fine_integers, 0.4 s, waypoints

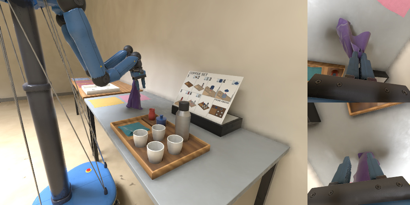R 500 -66 1012, 17 -1 -98, -98 0 -17, 40. L 514 74 1063, 20 -3 -98, 97 16 20, 9. Base. Camera -16 -1034 1233, 52 80 -30, 84 -54 2
49972,-6572,101178,-21336,21324,-1948,4007,51391,7438,106322,19175,22537,1604,852,0,0,0

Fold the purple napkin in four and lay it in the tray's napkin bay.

49922,-8273,102054,-21351,21332,-1809,4007,52256,7312,107963,15613,24207,1297,495,-9,1,2
